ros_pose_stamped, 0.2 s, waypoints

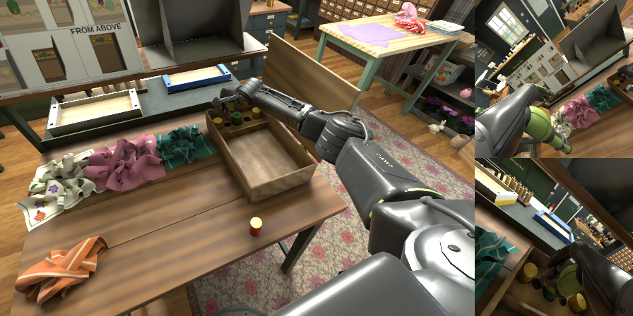R 740 -282 105, 27 0 -96, 96 -1 27, 20, tips 15 27 124, 24 60 125, 6 62 125, -10 43 56, -22 42 51. L 553 64 557, 0 0 -100, -100 0 0, 96, tips 15 12 123, 21 -106 124, 4 -106 125, -13 -107 122, -28 -104 102. Base. Head -25 48. Camera 97 -20 607, 60 -29 -74, -42 -91 1
right_pose: {position: {x: 0.7398, y: -0.2823, z: 0.1055}, orientation: {x: 0.703, y: 0.698, z: 0.097, w: 0.095}}
right_gripper: {position: 0.0196}
right_thumb: {thumb_x: 0.0150, thumb_y: 0.0266, thumb_z: 0.1241}
right_index: {index_x: 0.0236, index_y: 0.0604, index_z: 0.1249}
right_middle: {middle_x: 0.0060, middle_y: 0.0620, middle_z: 0.1248}
right_ring: {ring_x: -0.0105, ring_y: 0.0431, ring_z: 0.0558}
right_little: {little_x: -0.0217, little_y: 0.0416, little_z: 0.0511}
left_pose: {position: {x: 0.5528, y: 0.0642, z: 0.5575}, orientation: {x: -0.708, y: 0.706, z: -0.001, w: 0.000}}
left_gripper: {position: 0.0960}
left_thumb: {thumb_x: 0.0151, thumb_y: 0.0120, thumb_z: 0.1231}
left_index: {index_x: 0.0211, index_y: -0.1057, index_z: 0.1242}
left_middle: {middle_x: 0.0040, middle_y: -0.1062, middle_z: 0.1253}
left_ring: {ring_x: -0.0125, ring_y: -0.1069, ring_z: 0.1215}
left_little: {little_x: -0.0281, little_y: -0.1044, little_z: 0.1022}
base: {forward: 0.0000, left: 0.0000, turn_left: 0.000}
head: {pan: -0.436, tilt: 0.839}

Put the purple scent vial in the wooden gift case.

right_pose: {position: {x: 0.7404, y: -0.2821, z: 0.1021}, orientation: {x: 0.703, y: 0.698, z: 0.098, w: 0.095}}
right_gripper: {position: 0.0047}
right_thumb: {thumb_x: 0.0152, thumb_y: 0.0375, thumb_z: 0.1213}
right_index: {index_x: 0.0232, index_y: 0.0571, index_z: 0.1239}
right_middle: {middle_x: 0.0057, middle_y: 0.0560, middle_z: 0.1228}
right_ring: {ring_x: -0.0106, ring_y: 0.0428, ring_z: 0.0558}
right_little: {little_x: -0.0212, little_y: 0.0416, little_z: 0.0511}
left_pose: {position: {x: 0.5528, y: 0.0640, z: 0.5573}, orientation: {x: -0.708, y: 0.706, z: -0.001, w: 0.001}}
head: {pan: -0.433, tilt: 0.838}
